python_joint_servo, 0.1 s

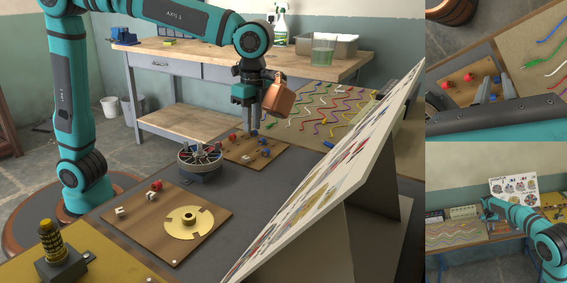R joints -12 5 102 0 73 30, 682 129 32, 0 0 -100, 32 95 0, 24. Camera 1003 -559 371, -49 75 -45, 85 53 -3
arm.servo_j([-0.204, 0.079, 1.776, 0.000, 1.280, 0.528])
arm.gripper.move(0.024)

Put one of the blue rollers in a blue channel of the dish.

arm.gripper.move(0.010)
